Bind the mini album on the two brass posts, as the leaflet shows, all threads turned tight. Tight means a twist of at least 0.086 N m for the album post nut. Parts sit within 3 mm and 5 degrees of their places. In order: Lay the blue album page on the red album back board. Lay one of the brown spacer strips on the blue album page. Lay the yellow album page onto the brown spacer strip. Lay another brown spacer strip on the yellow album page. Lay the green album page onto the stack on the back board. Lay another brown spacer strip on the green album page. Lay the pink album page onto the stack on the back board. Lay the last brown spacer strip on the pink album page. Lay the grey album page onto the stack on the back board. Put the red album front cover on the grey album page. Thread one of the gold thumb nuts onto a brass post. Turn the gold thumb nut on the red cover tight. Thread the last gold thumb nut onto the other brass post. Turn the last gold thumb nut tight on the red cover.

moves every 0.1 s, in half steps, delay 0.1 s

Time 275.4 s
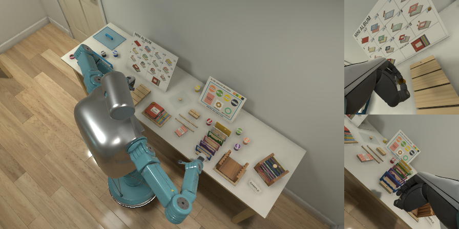C560 R549865377500600500562500579012t515533625i522560626m504560625e515779299 L440890529501600500471500404005t518468606i518440608m506455564e381802532

L556498413498488501500e604556512
L556498413501488502500e613558505
L556498413501488502500e617562491
L555498411500488500500e619558479
L556496413500488500500e615556467
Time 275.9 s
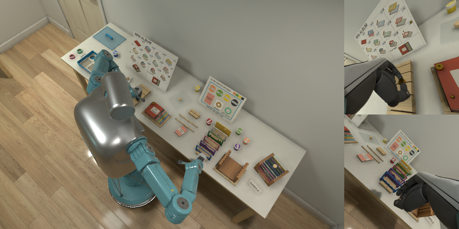C560 R549865377500600500562500579012t515533625i522560626m504560625e515779299 L455890505500600500482500402005t518468606i518440608m506455564e410818531

L552506422500488500500e598554458
L539524439498490501500
L524536461500492500500
L509540483
L501532497500498500500
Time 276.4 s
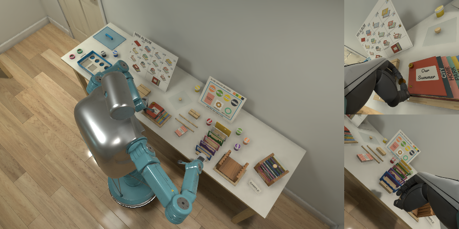C560 R549865377500600500562500579012t515533625i522560626m504560625e515779299 L465895489500600500492500400005t518468606i518440608m506455564e426829522

L500516500
L500504500
hold
hold
L501502502
L501506502
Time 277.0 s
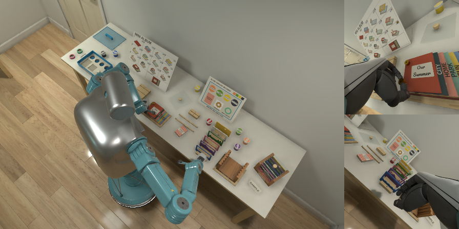C560 R549865377500600500562500579012t515533625i522560626m504560625e515779299 L465898489500600500492500400005t518468606i518440608m506455564e426830522

L500510500t499499499i501505497
L500512500
L500510500
L500510500
L500510500
